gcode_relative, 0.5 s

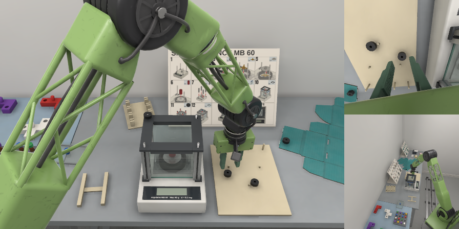R 781 -231 58, -1 0 -100, -68 73 1, 38. Base. Camera 141 -451 814, 64 44 -64, 56 -83 -1

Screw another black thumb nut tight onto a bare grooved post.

G91 G1 X0.4 Y-0.6 Z-6.6 A-0.2 B-0.1 C1.8 S37.8
